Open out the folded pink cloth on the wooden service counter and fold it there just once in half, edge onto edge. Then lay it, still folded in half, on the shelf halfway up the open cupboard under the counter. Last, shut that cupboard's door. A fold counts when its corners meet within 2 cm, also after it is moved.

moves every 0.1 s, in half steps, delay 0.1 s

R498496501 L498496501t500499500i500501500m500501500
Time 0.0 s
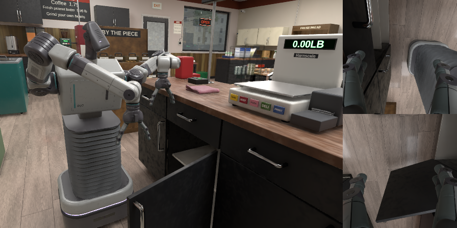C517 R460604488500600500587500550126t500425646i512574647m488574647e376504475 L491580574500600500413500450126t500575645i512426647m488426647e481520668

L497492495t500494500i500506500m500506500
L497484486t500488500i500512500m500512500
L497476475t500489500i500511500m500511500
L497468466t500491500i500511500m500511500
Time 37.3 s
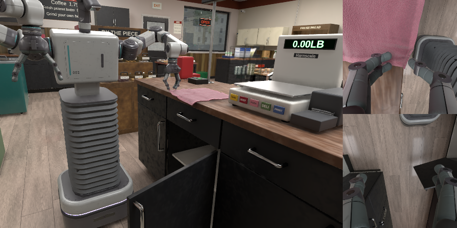C517 R377530459500600500587500550126t500425646i512574647m488574647e285473480 L505558600500600500414500450029t500524645i512477646m488477646e471477685

L531456519t500495499i500503500m500503500
L552468529t500501501i500500501m500500501
L570484539e504508500
L580494545e509510500
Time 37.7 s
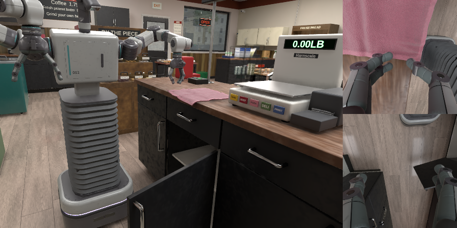C517 R376530459500600500587500550126t500425646i512574647m488574647e285473480 L516552605500600500414500450027t500522645i512478647m488478647e470477686

L582496546e514508496
L582496546e517506494
L580496545e520508491
L581494545e524508489
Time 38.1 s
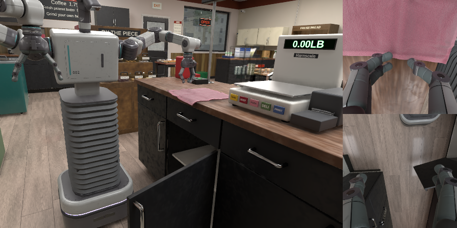C517 R377530459500600500587500550126t500425646i512574647m488574647e285473480 L533552615499600500414499450028t500523646i512478647m488478647e472479685

L582492546e527510488
L581492545e529510487
L580494545e533510485
L577496544e534512483
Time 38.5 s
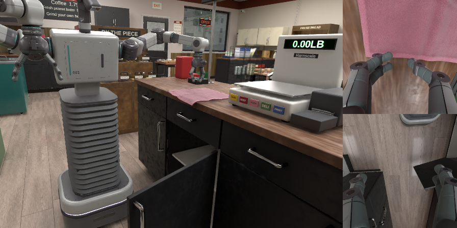C517 R377530459500600500587500550126t500425646i512574647m488574647e285473480 L551551624499600500414499450028t500523646i512478647m488478647e478481683

L573494542e534512483
L557496534e528512485
L541492523
L518496512
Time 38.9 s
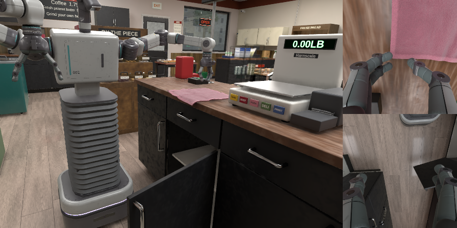C517 R377530459500600500587500550126t500425646i512574647m488574647e285473480 L564551631499600500413499450028t500523646i512478647m488478647e484483680

hold
hold
hold
L496496502
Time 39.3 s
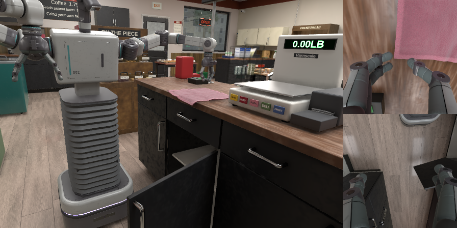C517 R377530459500600500587500550126t500425646i512574647m488574647e285473480 L565551632500600500414500450028t500523646i512478647m488478647e484483680

hold
hold
L496496500
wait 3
L500514504
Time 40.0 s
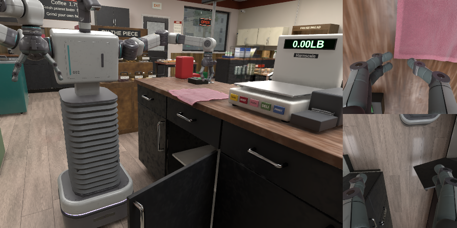C517 R377530459500600500587500550126t500425646i512574647m488574647e285473480 L564551632500600500414500450028t500523646i512478647m488478647e484483680

L503532507
L503542507
L502538505
L500530504
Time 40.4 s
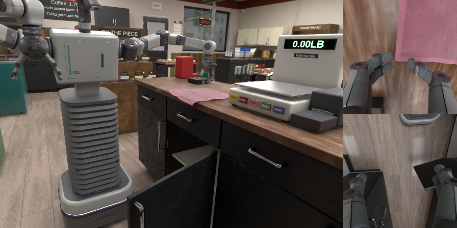C517 R377530459500600500587500550126t500425646i512574647m488574647e285473480 L565558633500600500414500450028t500523646i512478647m488478647e485485679

L497522503
L496518502
L496518502
hold
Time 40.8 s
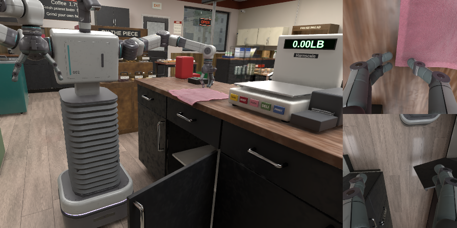C517 R377530459500600500587500550126t500425646i512574647m488574647e285473480 L565563633500600500414500450028t500523646i512478647m488478647e486485679

hold
L498496501
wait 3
Lt500494500i500506500m500505500
hold
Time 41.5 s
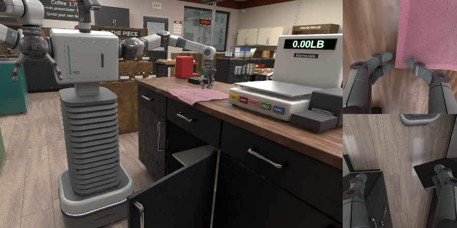C517 R377530459500600500587500550126t500425646i512574647m488574647e285473480 L566564633500600500414500450026t500522646i512479647m488479647e486485679

Lt500494500i500506500m500505500
Lt500494500i500506500m500505500
Lt500494500i500506500m500505500
Lt500494500i500506500m500506500
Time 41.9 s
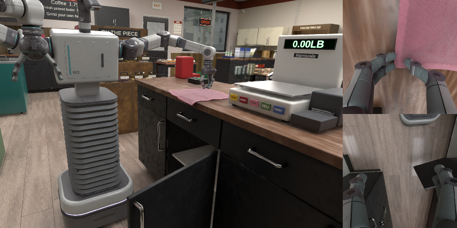C517 R377530459500600500587500550126t500425646i512574647m488574647e285473480 L566564633500600500414500450011t500515646i512487647m488485647e486485679

Lt500494500i500506500m500506500
Lt500494500i500506500m500506500
Lt500494499i500506499m500506499
Lt500493499i500507499m500506499
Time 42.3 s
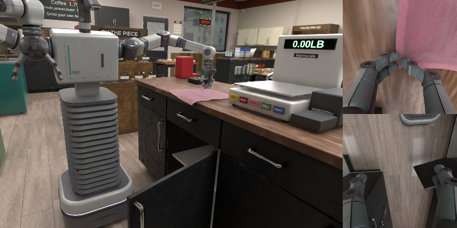C517 R377530459500600500587500550126t500425646i512574647m488574647e285473480 L565564633500600500414500450000t500509646i512493647m488492647e486485679

Lt500493499i500506499m500506499
Lt500498499i500506499m500505500
Li500506499m500506500
Lt500495498i500503499m500503499
Lt500491496i500505497m500504497
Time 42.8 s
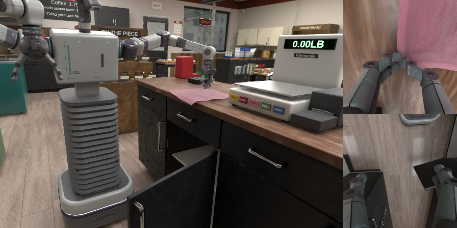C517 R377530459500600500587500550126t500425646i512574647m488574647e285473480 L566564633500600500414500450000t500509647i512496648m488495648e486485679

Lt500487495i500507496m500506496
Lt500486494i500509496m500508496
hold
hold
Lt500488495
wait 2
L505494511
L510488522
L514486527
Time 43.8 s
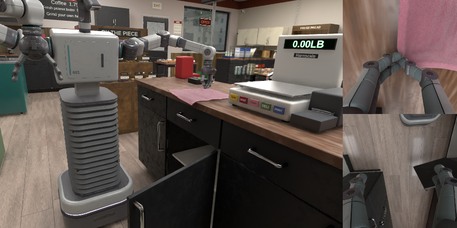C517 R377530459500600500587500550126t500425646i512574647m488574647e285473480 L566564635500600500414500450000t500507647i512495648m488494647e486485679

L514484527
L516486530
L517488534e505510498
L521492537
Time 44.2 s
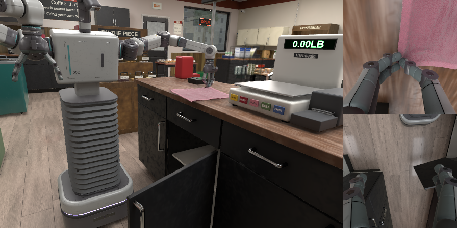C517 R377530459500600500587500550126t500425646i512574647m488574647e285473480 L570562641500600500414500450000t500507647i512495648m488494647e486486679

L522496539
L522494539
L522494540
L522494539
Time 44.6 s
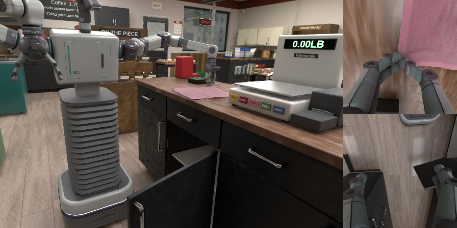C517 R377530459500600500587500550126t500425646i512574647m488574647e285473480 L575561648500600500414500450000t500507647i512495648m488494647e487487678

L522494539
L521496537
L518496531
L508496518
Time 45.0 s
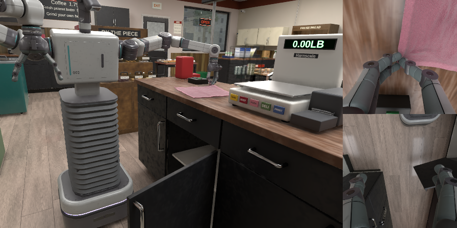C517 R377530459500600500587500550126t500425646i512574647m488574647e285473480 L580561656500600500413500450000t500507647i512495648m488494647e490489677

hold
hold
hold
L498496501
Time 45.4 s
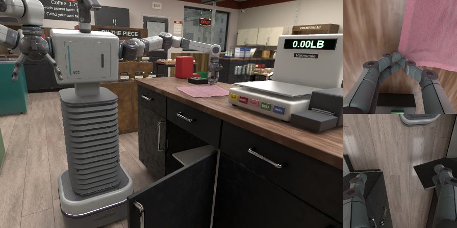C517 R377530459500600500587500550126t500425646i512574647m488574647e285473480 L581561657500600500414500450000t500507647i512495648m488494647e490489677

L497490497
L491480489
L487470480500498500500
L483466472500496500500
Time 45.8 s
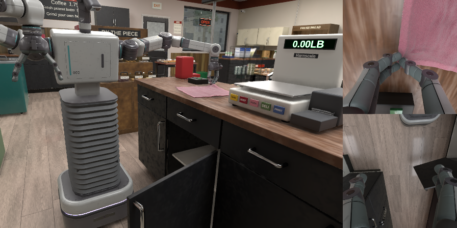C517 R377530459500600500587500550126t500425646i512574647m488574647e285473480 L580558655500600500414500449000t500507647i512495648m488494647e489487677

L483474466500488500500
L485484456500478500500e502500499
L486492449500470500500
L487496447500464500500
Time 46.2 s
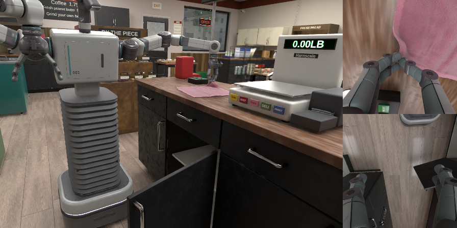C517 R377530459500600500587500550126t500425646i512574647m488574647e285473480 L577554646500600500422500438000t500507647i512495648m488494647e488486677

L486500445500462500500
L486498445500462500500
L486498445500462500500
L487498447500462500500
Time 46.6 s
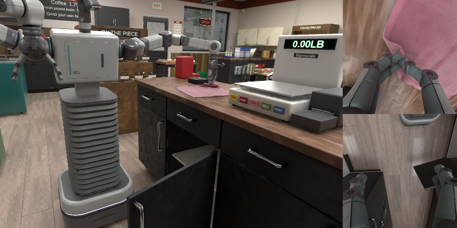C517 R377530459500600500587500550126t500425646i512574647m488574647e285473480 L575555635500600500441500419000t500506646i512495648m488494647e490485675

L486500445500462500500
L484498446499462498500
L478498446499466498500
L469498446498468501500
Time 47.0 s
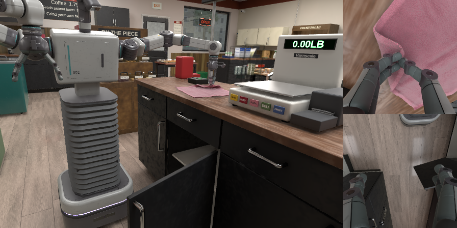C517 R377530459500600500587500550126t500425646i512574647m488574647e285473480 L572556623500600500465501406000t500506646i512495648m488494647e492485673

L459498448498476501500e504504498
L454498455500484500500
L445498461500492500500
L441498467500498500500
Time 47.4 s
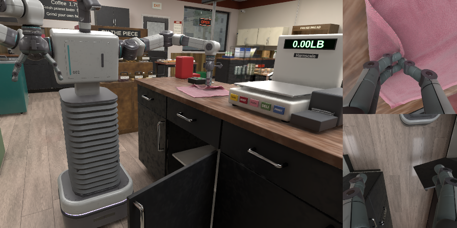C517 R377530459500600500587500550126t500425646i512574647m488574647e285473480 L563556613500600500477500403000t500505646i512495648m488497646e492484674

L438498475500506500500
L435500481500516500500
L434500490498524501500
L434500499498530501500e470494520
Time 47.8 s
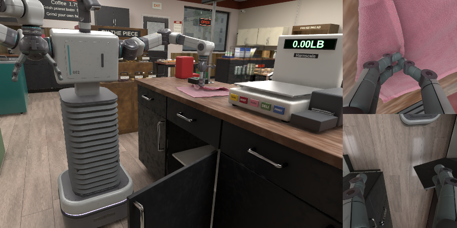C517 R377530459500600500587500550126t500425646i512574647m488574647e285473480 L550557609500600500468500405000t500504646i512495648m488498645e487481677

L434500505500534500500e467496524
L436500513500538500500
L441498520500538500500
L444500527501536502500
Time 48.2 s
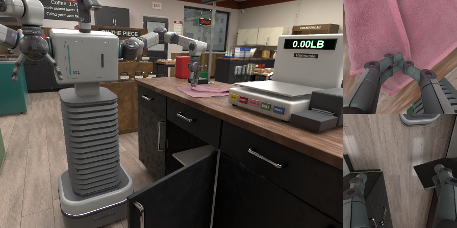C517 R377530459500600500587500550126t500425646i512574647m488574647e285473480 L537557611501600500445500417000t500503645i512498647m488498646e478479682

L450498529500534500500
L455500536498532501500
L459500540500528500500t500502500i500498500m500498501
L465500544501522502500
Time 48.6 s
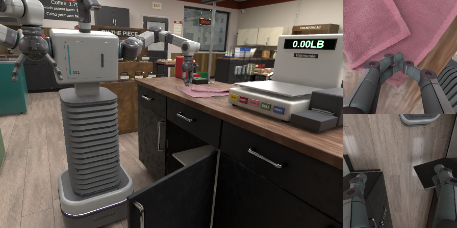C517 R377530459500600500587500550126t500425646i512574647m488574647e285473480 L528558618501600500427500432000t500503645i512497647m488497646e467477687

L469498544501518502500e454502519
L472498545500516500500t500499499i500501499m500501500e453506517
L475500546500516500500
L475500546500516500500
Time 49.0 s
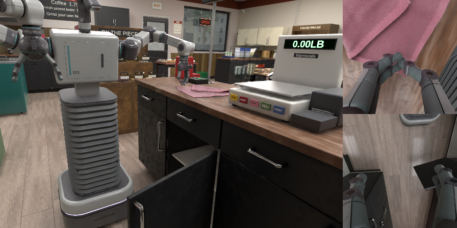C517 R377530459500600500587500550126t500425646i512574647m488574647e285473480 L522558628500600500419500441000t500505645i512497646m488497646e456478691

L479498540500512500500e459518516
L484498529500508500500e472548521
L489498520500506500500e484578523
L490498517501506502500e489618525
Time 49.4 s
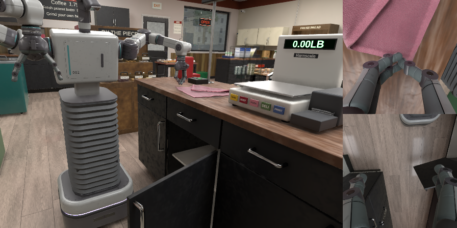C517 R376530459500600500587500550126t500425646i512574647m488574647e285473480 L519558634500600500415500447000t500505645i512497646m488497646e449487695

L492498517e493654519
L495498509500502500500e501620506
L497498503e504558500
Le506512499
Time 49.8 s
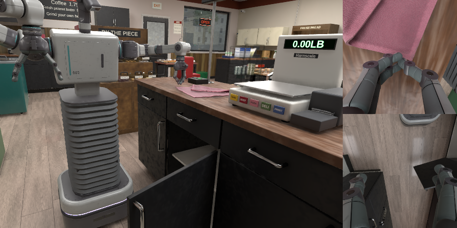C517 R377530460500600500587500550126t500425646i512574647m488574647e285473480 L518559636500600499414500449000t500505645i512497646m488497646e448510698

hold
hold
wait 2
Lm500499500
hold
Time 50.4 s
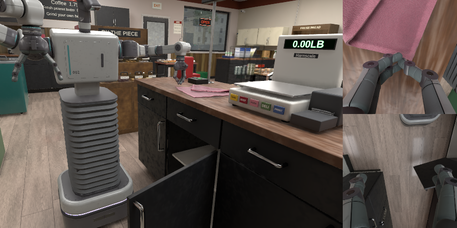C517 R377530459500600500587500550126t500425646i512574647m488574647e285473480 L518559636500600500414500449000t500504645i512496646m488497646e448510698

hold
Lm500501500
Li500501499
hold
Lm500500499
Lm500500499
Lm500501500
Lt500498499i500502499m500501500
L498486501t500501500i500499500m500498501
L501470497t500509501i500491501m500490501
L508464488500494500500t500517501i500484501m500483501
L518470477500482500500t500518500i500483500m500483500
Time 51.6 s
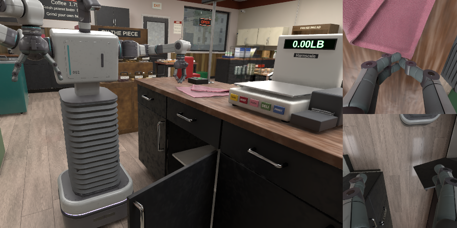C517 R377530459500600500587500550126t500425646i512574647m488574647e285473480 L519554635500600500415500448006t500512646i512489647m488489647e450508697

L524482470500472500500t500511500e550496489
L527490466500468500500i500494500e552498488
L526494464500466500500m500498500e553496485
L526494464500464500500e552494483
